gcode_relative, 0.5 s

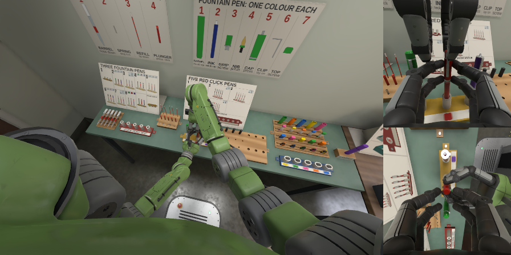R 522 88 150, 0 -1 -100, -100 -1 0, 22, tips 18 -19 147, 18 19 146, -18 19 147, -18 -19 147. L 519 72 102, 99 -15 -2, -15 -99 0, 10, tips 19 14 146, 18 -12 146, -18 -13 146, -18 14 146. Base. Camera 100 16 840, 51 11 -86, 22 -98 0

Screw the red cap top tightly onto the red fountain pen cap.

T1 G91 G1 X-14.7 Y-9.7 Z-0.1 A0.0 B0.1 C57.4 S21.8
T2 G91 G1 X0.0 Y0.0 Z0.0 A0.0 B0.0 C0.0 S0.0
